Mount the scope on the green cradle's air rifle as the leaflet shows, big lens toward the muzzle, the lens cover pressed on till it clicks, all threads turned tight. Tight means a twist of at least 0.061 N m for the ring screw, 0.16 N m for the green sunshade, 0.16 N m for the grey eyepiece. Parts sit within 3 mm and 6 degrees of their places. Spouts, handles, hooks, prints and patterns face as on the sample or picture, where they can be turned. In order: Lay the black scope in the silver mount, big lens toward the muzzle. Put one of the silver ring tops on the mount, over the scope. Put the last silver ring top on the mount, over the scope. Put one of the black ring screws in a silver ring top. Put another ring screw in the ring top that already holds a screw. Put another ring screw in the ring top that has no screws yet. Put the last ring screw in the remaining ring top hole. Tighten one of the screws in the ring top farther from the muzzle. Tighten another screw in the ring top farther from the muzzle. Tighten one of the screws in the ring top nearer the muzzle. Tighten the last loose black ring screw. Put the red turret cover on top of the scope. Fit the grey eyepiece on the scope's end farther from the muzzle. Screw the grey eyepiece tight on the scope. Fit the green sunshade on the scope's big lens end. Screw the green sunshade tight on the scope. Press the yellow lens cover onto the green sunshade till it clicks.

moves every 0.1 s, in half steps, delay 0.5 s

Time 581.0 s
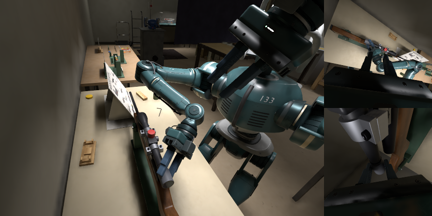C533 R512605316456553427558578522035e489563413 L530533317450586509454465582030e616529291

R503500491498500500515
hold
R499502496500500500500
hold
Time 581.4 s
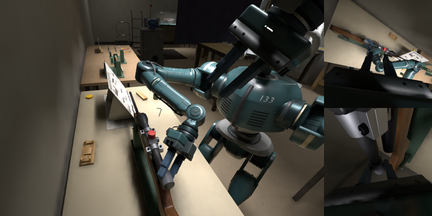C533 R512605315456553428558578522035e489563412 L530533317450586509454465582030e616529291

hold
hold
hold
R503496504
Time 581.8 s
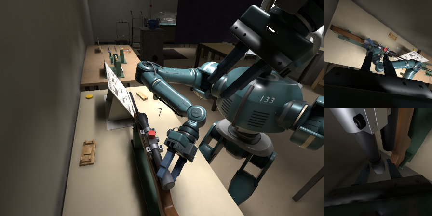C533 R512605314456553427558578522050e489563411 L531533316450586509454465582030e616529291

R506488509
R509478519
R510472525
R510468527499506496500
R507468527496510490500
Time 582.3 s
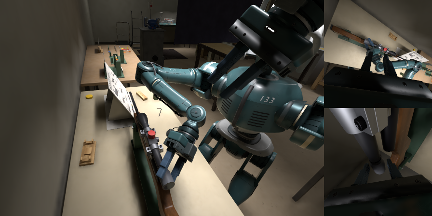C533 R512605314456553427558578522050e489563411 L530533316450586509454465582030e616529291

R499474520493516485500
R494480513493522481500
R489486510492526479500
R489490508490526477500
